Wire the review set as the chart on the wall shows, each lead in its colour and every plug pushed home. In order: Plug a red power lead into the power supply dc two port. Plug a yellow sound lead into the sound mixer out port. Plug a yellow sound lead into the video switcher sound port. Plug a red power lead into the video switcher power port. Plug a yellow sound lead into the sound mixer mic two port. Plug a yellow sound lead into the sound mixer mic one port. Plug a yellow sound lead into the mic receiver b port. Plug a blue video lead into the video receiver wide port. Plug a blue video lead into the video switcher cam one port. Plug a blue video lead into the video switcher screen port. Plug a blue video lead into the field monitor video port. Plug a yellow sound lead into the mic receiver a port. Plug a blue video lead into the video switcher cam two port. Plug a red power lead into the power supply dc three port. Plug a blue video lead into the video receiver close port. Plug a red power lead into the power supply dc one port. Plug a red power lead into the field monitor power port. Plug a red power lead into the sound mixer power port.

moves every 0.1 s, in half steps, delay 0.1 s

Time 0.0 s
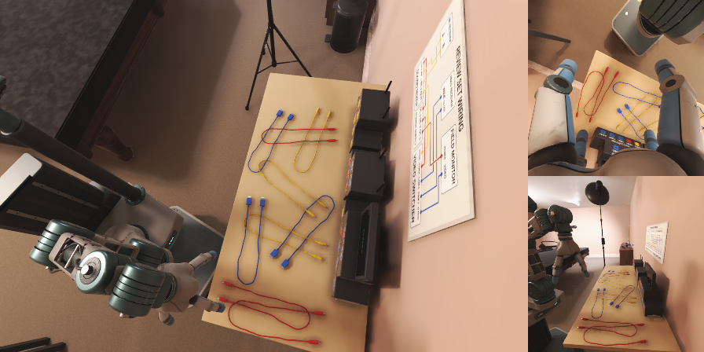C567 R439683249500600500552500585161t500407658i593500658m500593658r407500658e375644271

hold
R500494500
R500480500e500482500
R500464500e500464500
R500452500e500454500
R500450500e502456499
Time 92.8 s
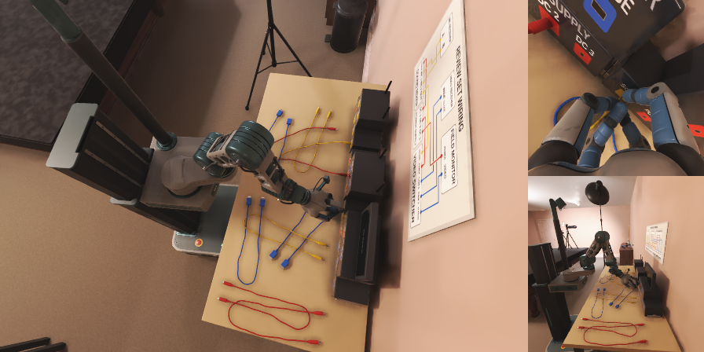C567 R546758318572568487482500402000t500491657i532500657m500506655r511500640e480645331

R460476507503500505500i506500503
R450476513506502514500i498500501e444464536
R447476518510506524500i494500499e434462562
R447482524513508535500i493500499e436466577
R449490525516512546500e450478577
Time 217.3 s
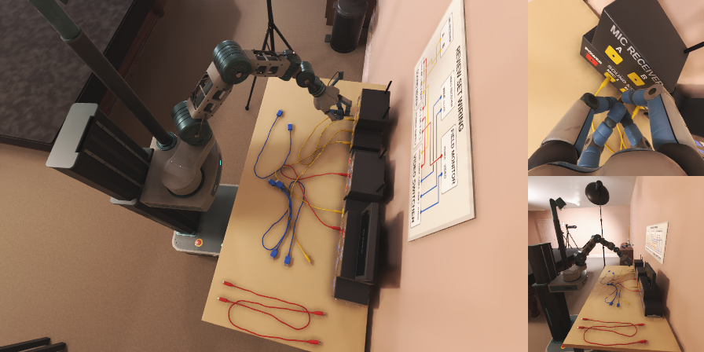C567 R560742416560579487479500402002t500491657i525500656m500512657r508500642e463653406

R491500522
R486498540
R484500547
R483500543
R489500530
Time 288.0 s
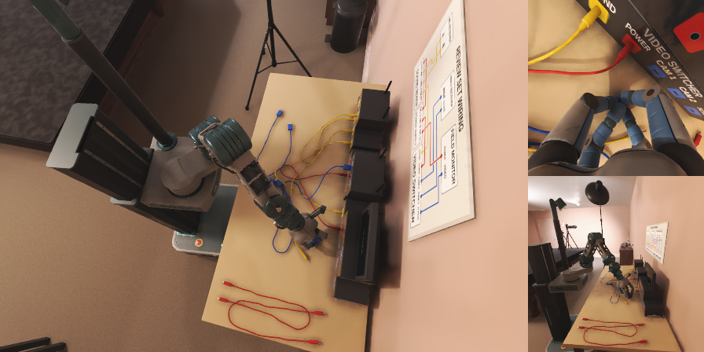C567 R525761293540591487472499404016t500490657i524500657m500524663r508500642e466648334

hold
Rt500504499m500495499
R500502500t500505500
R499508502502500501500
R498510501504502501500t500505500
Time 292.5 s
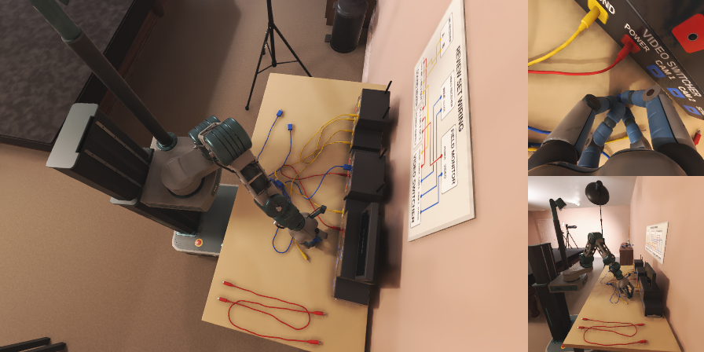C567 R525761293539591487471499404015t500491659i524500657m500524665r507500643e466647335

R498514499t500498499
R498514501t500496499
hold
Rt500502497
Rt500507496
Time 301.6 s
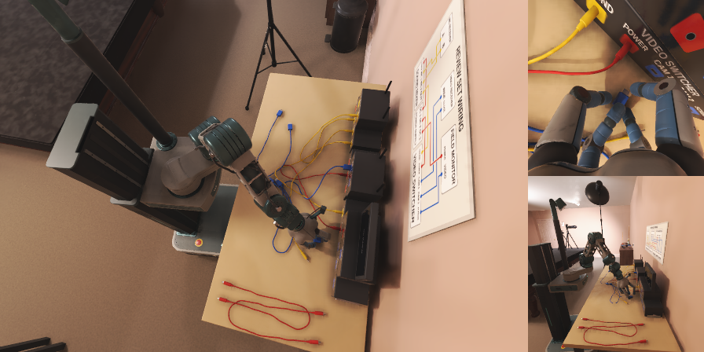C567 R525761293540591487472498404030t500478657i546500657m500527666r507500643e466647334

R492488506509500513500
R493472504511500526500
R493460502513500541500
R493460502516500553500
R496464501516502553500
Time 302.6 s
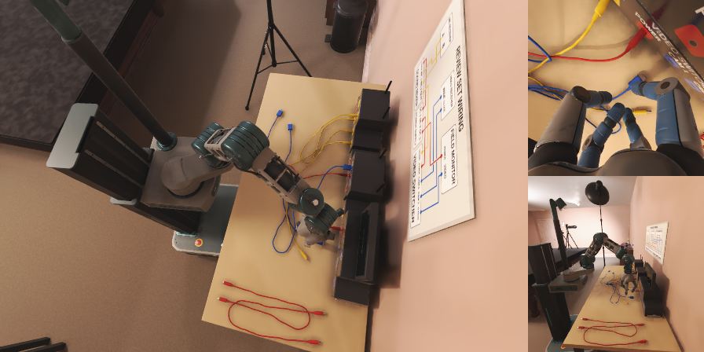C567 R521750295493600502471500404031t500478657i547500657m500527667r507500643e477649332

hold
Rt500506500m500504500
hold
Rt500505500
Rm500502499
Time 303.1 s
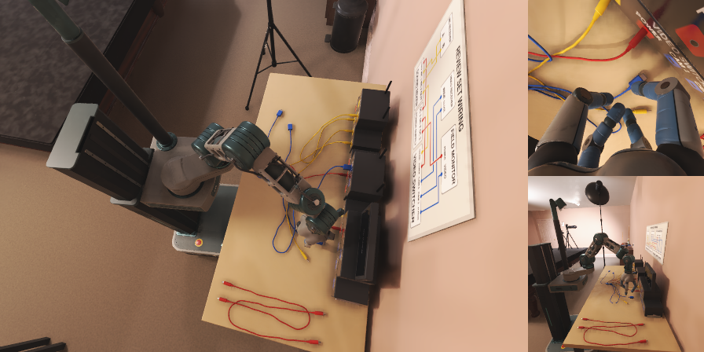C567 R521750295492600502471500404029t500483657i547500657m500531667r507500643e477649332

hold
Rm500499499
Rm500497499
Rm500496498
hold
Rm500496498
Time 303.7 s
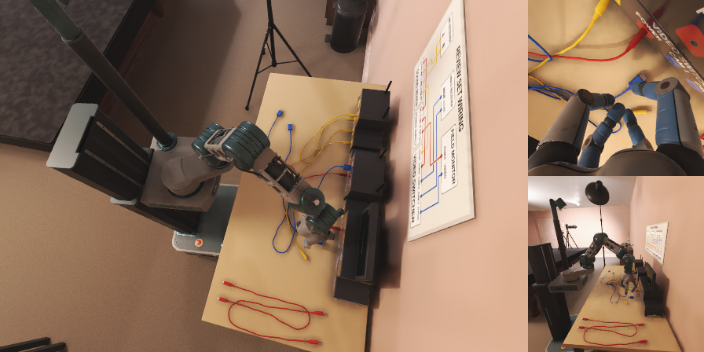C567 R521750295493600502471500404025t500484657i547500657m500528664r507500643e477649332

Rm500496498
Rm500496498
Rm500496498
R496502501m500496498
R487508500501500504500m500496498
R475514499502500509500m500496498
R465522498505498512500m500496498
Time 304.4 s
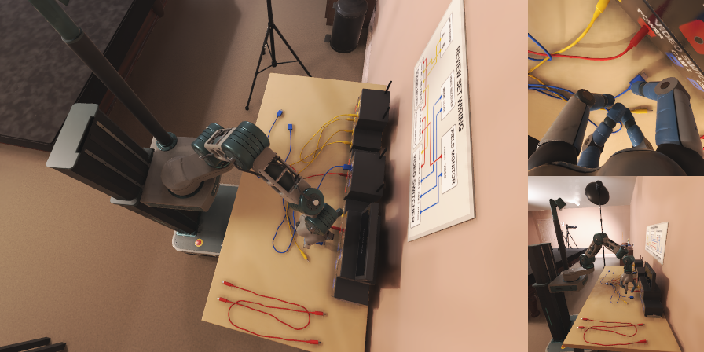C567 R519752295491600503471500404018t500484657i547500657m500521660r507500643e478649332

R461524499504498514500m500497498
R463526500502500513500m500497498
R472524502501500511500
R485520502
R494516500501498502500
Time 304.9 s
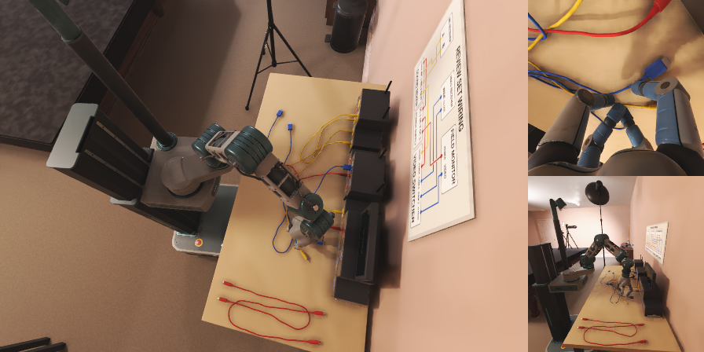C567 R510758295480598505472500404013t500484657i547500657m500516658r507500643e479652330

R498512499
R500508500500500500500
hold
Ri501500501
R500502500
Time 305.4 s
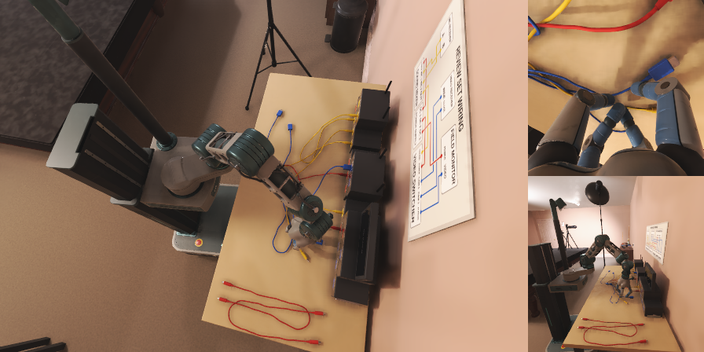C567 R510760295480598506472500404013t500484657i546500657m500516658r507500643e480652329

hold
R498502501
R491502504
R479502506
R471502508
R472496509
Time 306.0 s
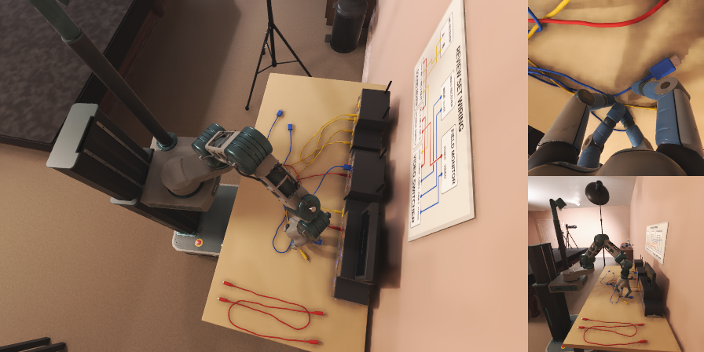C567 R507760296481598505472500404013t500484657i549500658m500516658r507500643e478651330

R482484505
R502474499499500498500
R528472491498500493500
R546472486497500489500
R553474484498500487500
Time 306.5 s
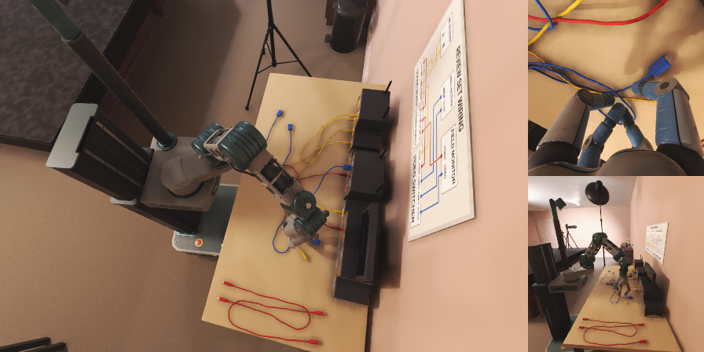C567 R510754295485599504472500404013t500484657i547500658m500516658r507500643e476648332

R548478485498500487500
R537484488496500491500
R525490493498500493500
hold
hold
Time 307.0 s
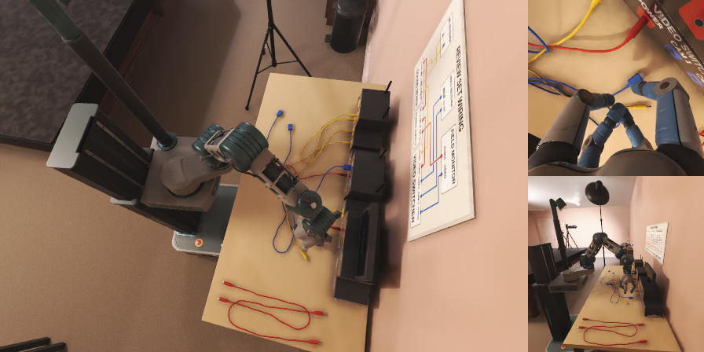C567 R518750292493600502472500404013t500484657i547500658m500516658r507500643e476648331

hold
hold
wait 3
R510516493502500499500
R519532485504500499500
R522540481504500499500
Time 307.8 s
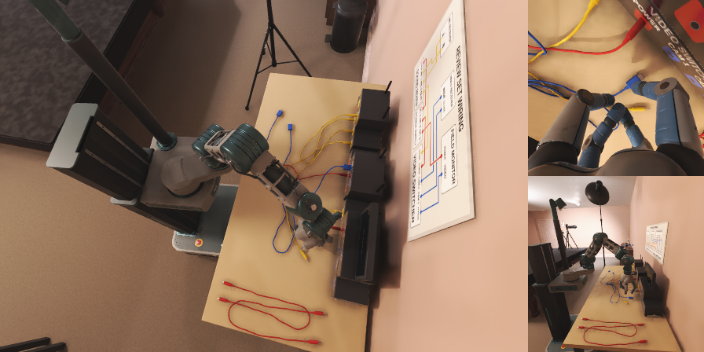C567 R520753291493600504472502404013t500484657i547500658m500516658r507500643e478650328

R517536486
R508528494502500499500
R505520497
R502514499e502512501
R502510501
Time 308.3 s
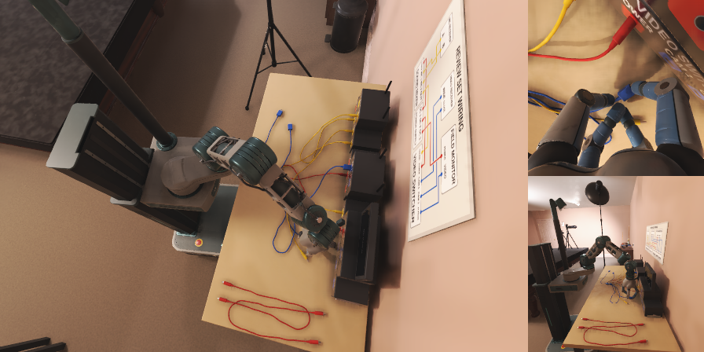C567 R523760289493600506472504404013t500484657i547500658m500516658r507500643e481655324

R502508501
R502508499
R502506499
hold
Ri499500499
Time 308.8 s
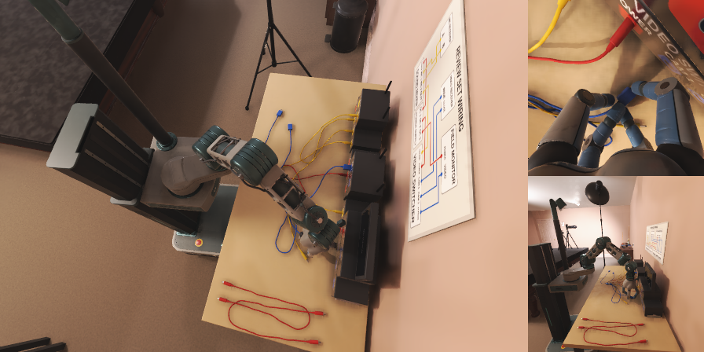C567 R524761289494600505472504404013t500484657i548500658m500516658r507500643e482656324

Rr500500501
Rt500505501m500496500
Ri499500500m500496499
Rt500505500i499500502m500495499
Rt500504499i498500501m500494498
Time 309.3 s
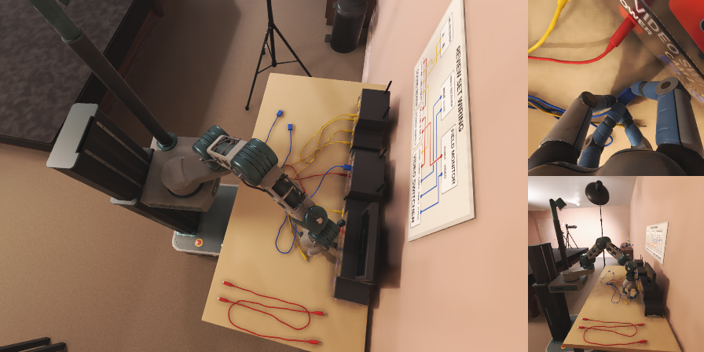C567 R524762289494600506472504404005t500488658i547500657m500512657r507500643e482656324

Rt500505498i497500501m500494498r500500499
Rt500506497i498500501m500494498
Rt500507497i499500501m500493497
Rt500507496m500492496
Rt500507496i501500499r499500501
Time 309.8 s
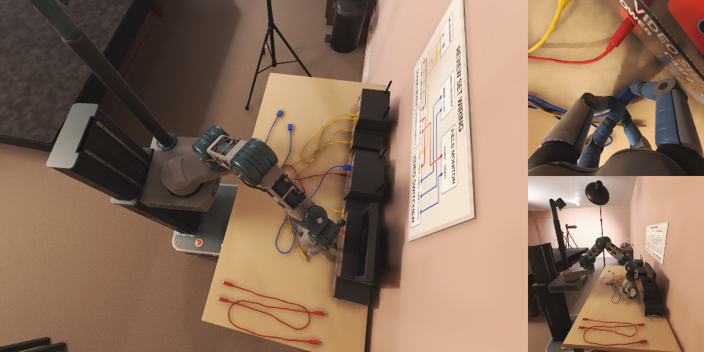C567 R524761289494600505472504404002t500490658i547500658m500511657r508500642e482656324

Ri502500499
hold
hold
R500496500t500501500i499500500
R500488500m500492496
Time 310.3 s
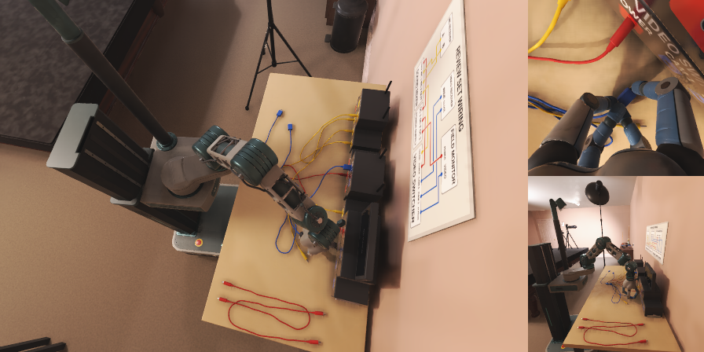C567 R523761289494600506472504404002t500490658i548500657m500510657r508500642e482656324

R500476500
R500466500t500503498
R500468500t500504497
R500474500t500505496
R500486500
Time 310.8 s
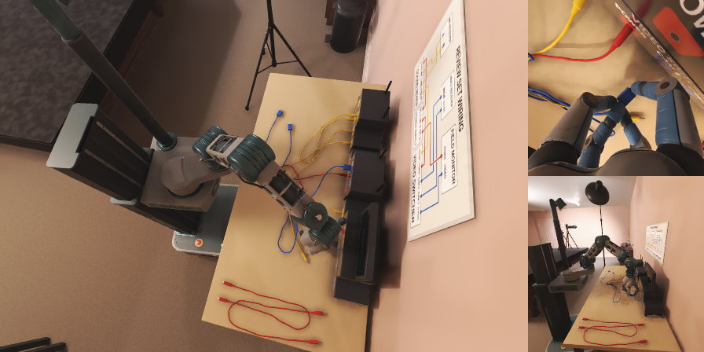C567 R523754289494600505472504404002t500489657i547500657m500510657r508500642e480653326

hold
hold
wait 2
R501498498
hold
hold
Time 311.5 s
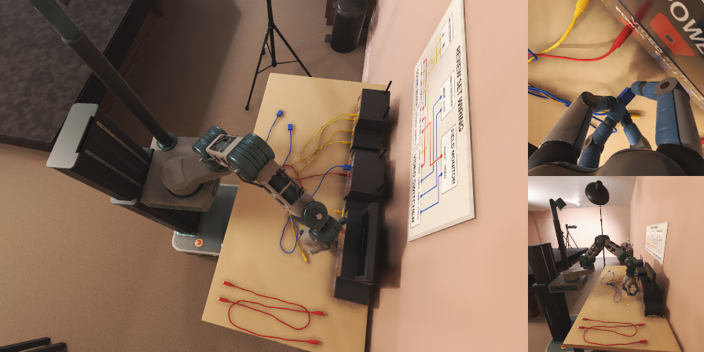C567 R524754289493600506472504404002t500490657i547500657m500510657r508500642e480653326

hold
Rt500502501i496500501
Rt500504500
Rt500505500m500492496
Rt500506499i496500501
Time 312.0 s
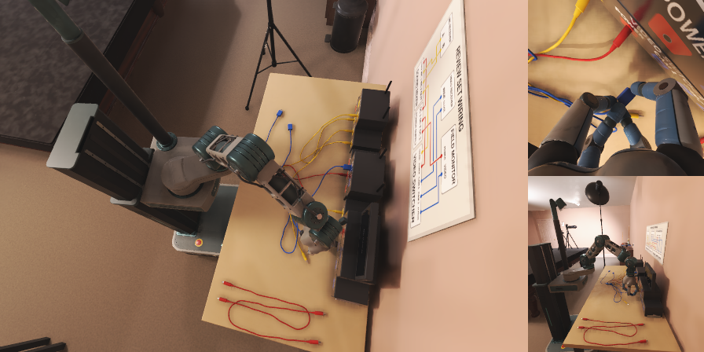C567 R524754289493600506472504404002t500490658i545500658m500510657r508500642e480653326

Rt500506497
Rt500506496i496500501
hold
hold
hold
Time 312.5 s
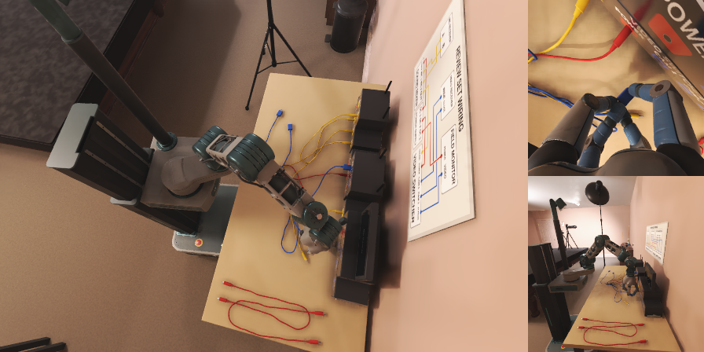C567 R524754289493600506472504404001t500490658i541500660m500510657r508500642e480653326

Rt500500499i491500498
Rt500500498
Rt500500498i491500498
Rt500503497i491500497
Rt500505498m500492496
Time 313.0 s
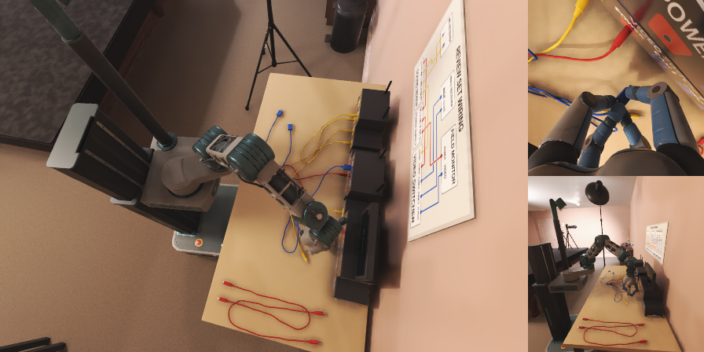C567 R524754289493600506472504404002t500488657i535500658m500509657r508500642e480653326

Rt500507498
hold
hold
Rt500501500i494500499
Rt500502500i493500499
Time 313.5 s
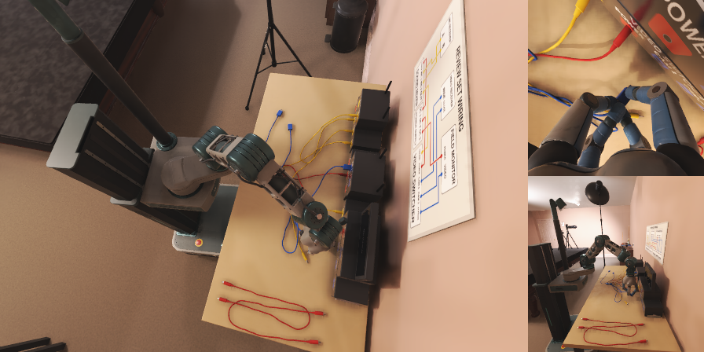C567 R524754289493600506472504404001t500490658i535500658m500510657r508500642e480653326

Rt500503499i492500498
Rt500505498i491500498
R501500498499498498500t500506497
R498498499498498491500t500507496
R498496501497500482500
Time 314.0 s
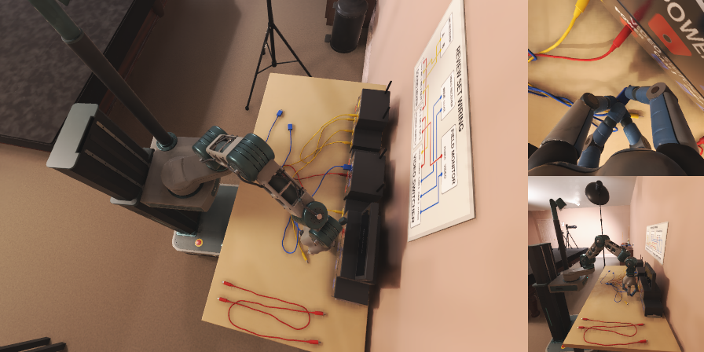C567 R524754289495600505473503404001t500490658i534500659m500510657r508500642e479652326

R498496501491498468500
R500496500486496456500
R502496501483496443500
R507500498483496437500
R511510497484498441500
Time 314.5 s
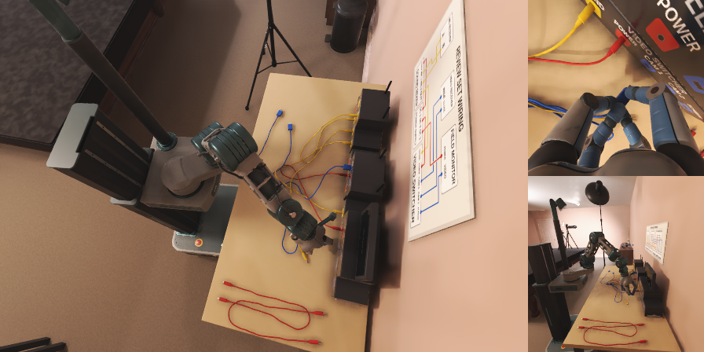C567 R525753288531595495476502403001t500490658i534500659m500510657r508500642e465645331

R518520495485498452500
R520528495489498468500
R520530495494500479500
R518526497
R512520495
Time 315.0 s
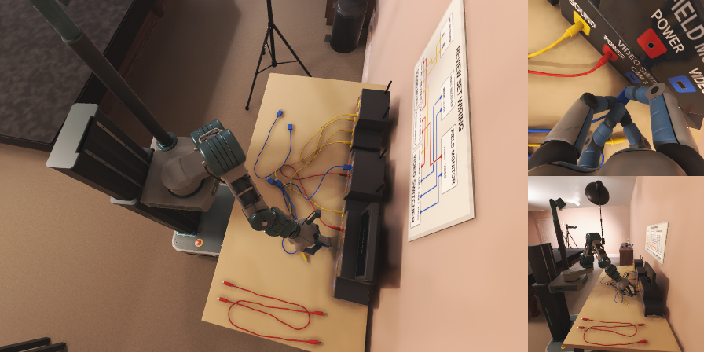C567 R530758287560579486478500402001t500490658i534500659m500510657r508500642e464650326

R507510498
hold
hold
hold
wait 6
R502502499504496499500
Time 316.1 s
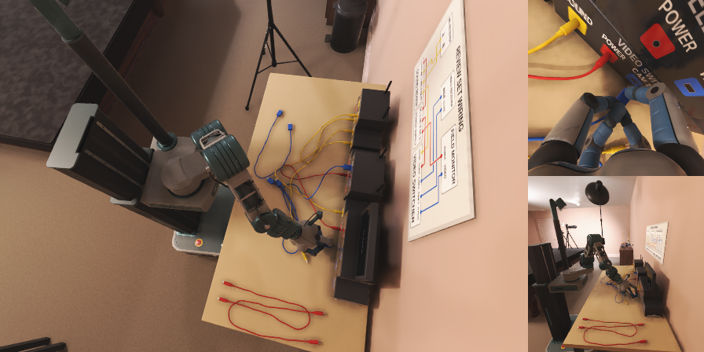C567 R532760287560579486478500402001t500490658i534500659m500510657r508500642e465651325

R505502497509494496500e497514480
R509504496512492495500
R513502500514490496500
R511502497511492497500
R507502496507496498500
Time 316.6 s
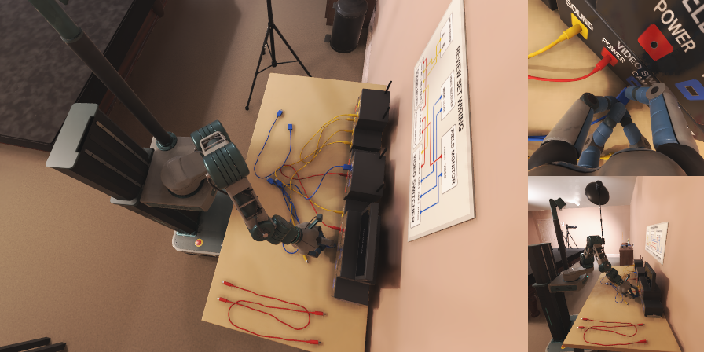C567 R534761287562578497484509402001t500490658i534500659m500510657r508500642e465654318

hold
hold
R500500500
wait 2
R502500501
R504498499
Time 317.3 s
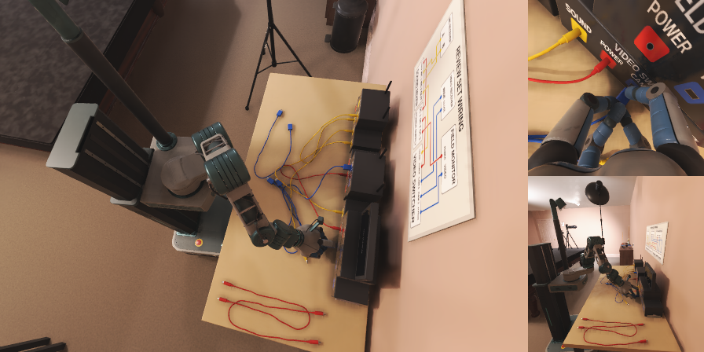C567 R535761286563578499485511402001t500490658i534500659m500510657r508500642e465655317

R507498498
R507500498
hold
Rt500501500i496500498
R504502499
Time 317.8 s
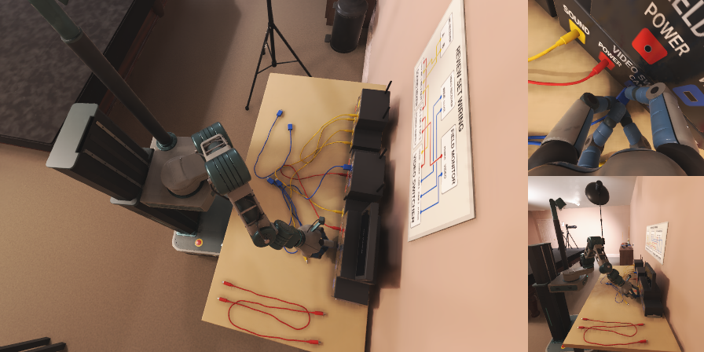C567 R535761286563578499485511402001t500490658i534500659m500510657r508500642e465655317

Rt500501499i495500498
R505502497t500503498i492500498
R507502498t500504497i491500497
Rt500506497
hold
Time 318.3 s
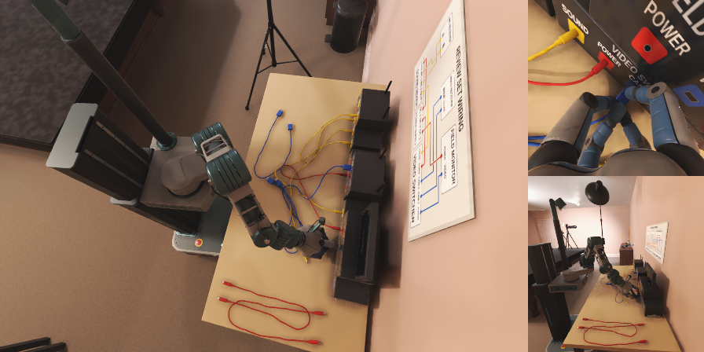C567 R536761286563578499485511402001t500489658i534500658m500509657r508500642e466655317

R504500499502500501500
hold
R504500501500500500500
hold
hold
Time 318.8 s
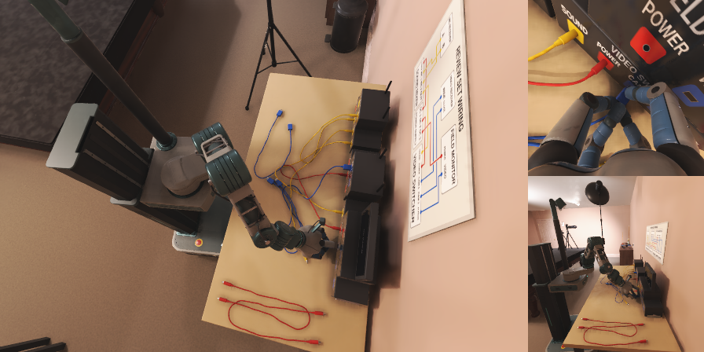C567 R536761286563578500485512402001t500490658i534500658m500510657r508500642e466655317

R504500501499500496500t500501500
R502498501499502489500t500502500
R502496501498502485500t500503499
R502492501495502480500t500504498
R502494499497502482500t500505498i499500500
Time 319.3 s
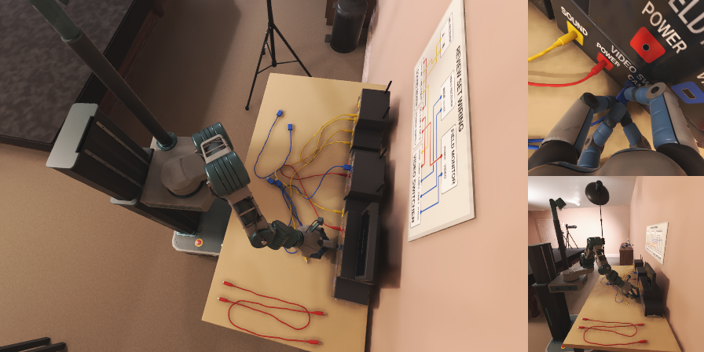C567 R536761286569573498485512402001t500489658i528500657m500509657r508500642e464656315

R502496499498502487500t500506497i499500500
R504498499
hold
hold
R507498498
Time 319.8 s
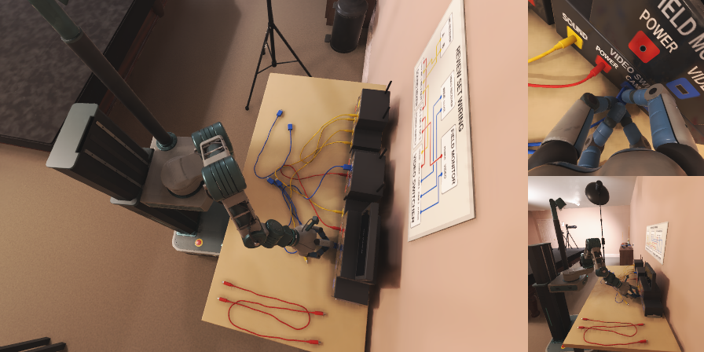C567 R536760286574568496484512402000t500490658i527500656m500509657r508500642e463658314

R511498499
R517498499t500500499
R519498499
R521496498499498498500
R523494498t500502500
R521498498t500503500
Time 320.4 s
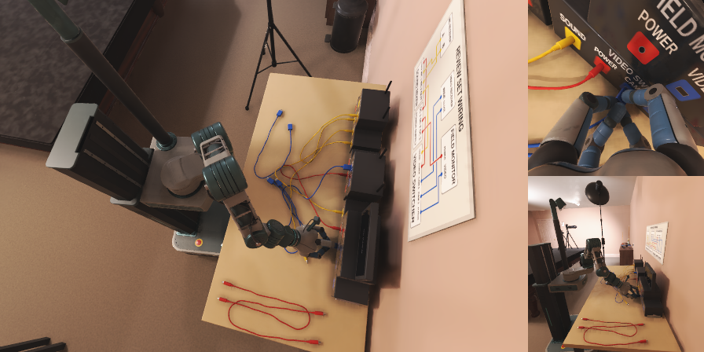C567 R537760286573568497485512402000t500489657i527500656m500508656r509500642e464658314

R521496498t500504500
R522498496
R524500497
R526500497t500500499
R527498500t500500498
hold
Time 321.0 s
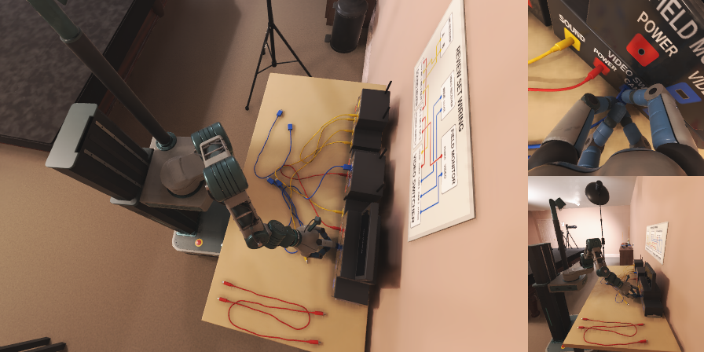C567 R538760286573568497485512402000t500490658i527500656m500508656r509500641e464658314

Rt500501498
Rt500503499
R527496502t500504500
hold
R520496502
R507496504t500501500
R503498505
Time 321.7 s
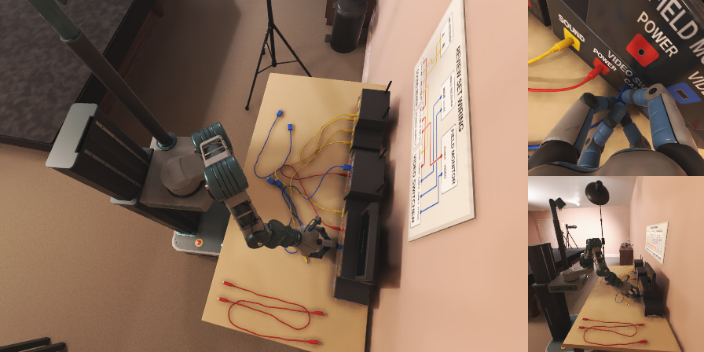C567 R537760286574568496484512402000t500490658i527500656m500509656r509500641e464658314

R503498505
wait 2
Rt500502499
Rt500491499m500507500
hold
Rt500491498m500507500
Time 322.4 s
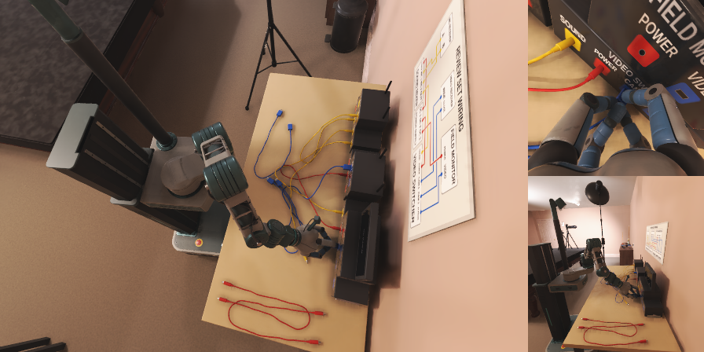C567 R537760286574567496485511402006t500486657i527500656m500511656r508500642e464658314

Rt500491500m500507500r499500501
Rt500495501m500507500
Rt500498502m500507500
Rm500507500
Rm500507501
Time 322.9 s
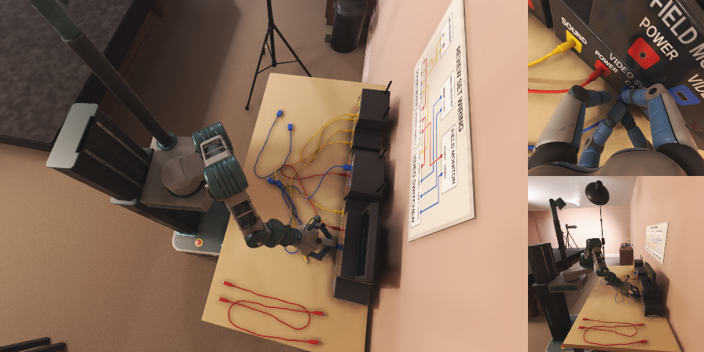C567 R538760286574567497485511402024t500477658i527500656m500520655r507500643e464658314

Rt500501500m500502501
Rm500500502
hold
Rm500499501
hold
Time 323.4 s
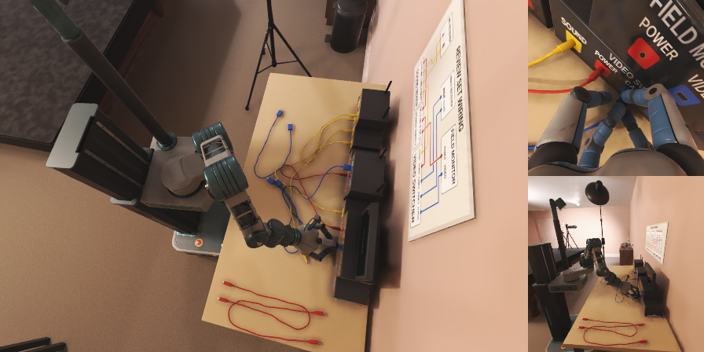C567 R538760286574567497485511402026t500478658i527500656m500523657r507500643e464658314

R498500499
R494498500
R487492502
R477484506
R468476511498496501500
R459468519490490505500
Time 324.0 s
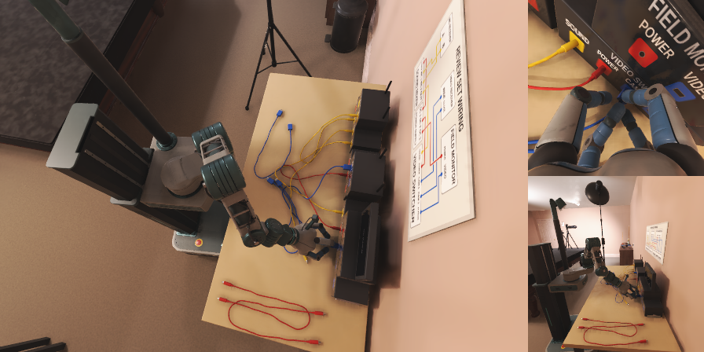C567 R534758287574567497485511402026t500478658i527500656m500523657r507500643e460655316

R458464529478480510500
R459462540468468516500
R463464550461458520500
R467468555453448524500
R470474560450440527500
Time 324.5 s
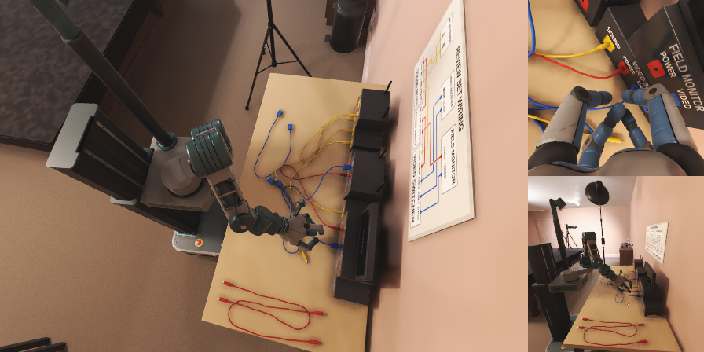C567 R523748297567575497512485402026t500478658i527500656m500523657r507500643e453643333

R471480562452436530500e481474588
R472484561454436528500
R470488560457434527500
R470494560461432528500
R472498561462430529500
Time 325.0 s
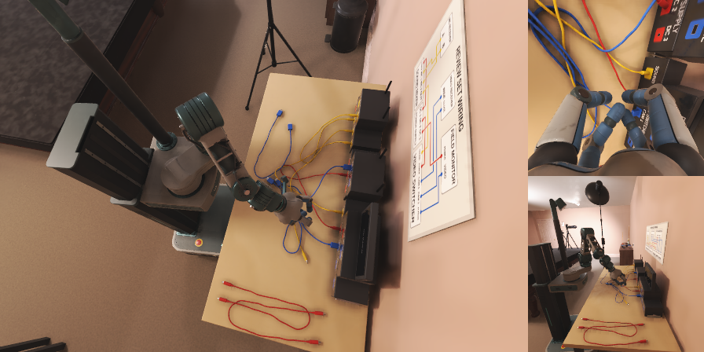C567 R515744313549587496567459438026t500478658i527500656m500523657r507500643e448637353

R471500562466428530500
R471502562469426528500
R472504561473426528500
R472510561475424528500
R472514561479424529500
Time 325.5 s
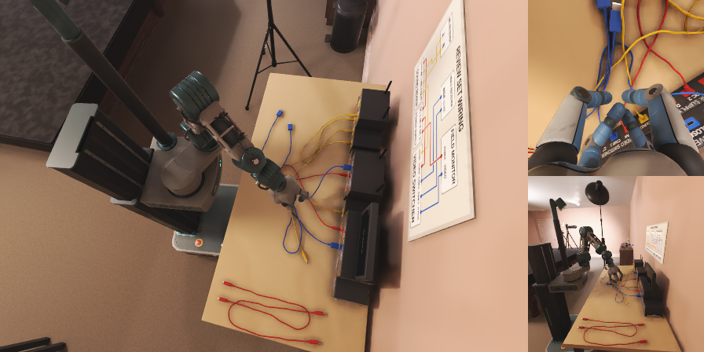C567 R507745329529596496596471505026t500478658i527500656m500523657r507500643e445634364

R472518561481424528500
R473518557486430525500
R477516550491438524500
R483512537494452519500
R488508526496466513500
